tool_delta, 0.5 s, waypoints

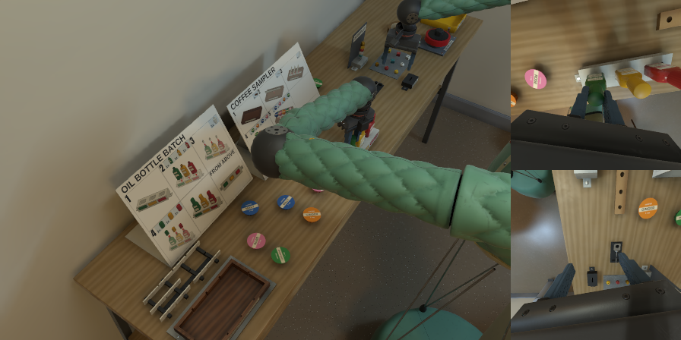R 506 1072 1443, 0 100 0, -92 0 40, 80. L 313 1150 1133, 0 100 0, 85 0 52, 26. Base. Camera 1270, -1 75 66, 100 1 0

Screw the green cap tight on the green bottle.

R500500500 L499499500500500587510 B500500500
